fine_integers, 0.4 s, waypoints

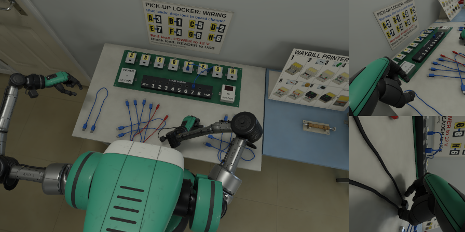R 407 -157 14, 11 -68 -72, 99 16 0, 18, tips 15 24 124, 15 70 125, 6 44 74, -10 40 67, -21 39 59. L 422 429 217, -7 -39 -92, -82 55 -17, 11, tips 15 -28 124, 15 -66 125, 7 -43 74, -10 -40 66, -22 -39 59. Base. Camera 98 -89 1061, 31 6 -95, 17 -98 0
40655,-15707,1365,16105,18879,-6475,1754,1483,2402,12449,1522,6960,12524,628,4350,7422,-959,3988,6669,-2141,3879,5916,42245,42889,21716,13040,-25425,4748,1134,1491,-2812,12429,1535,-6565,12515,663,-4326,7416,-1023,-4023,6585,-2165,-3925,5945,0,0,0

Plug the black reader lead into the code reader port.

40855,-16784,1277,16109,18874,-6475,1740,1505,2410,12453,1509,6978,12522,616,4353,7347,-962,3990,6745,-2124,3880,5920,42255,42877,21759,13040,-25428,4751,1142,1523,-2813,12413,1523,-6546,12509,654,-4345,7357,-1026,-4023,6583,-2116,-3945,5928,-3,2,-2
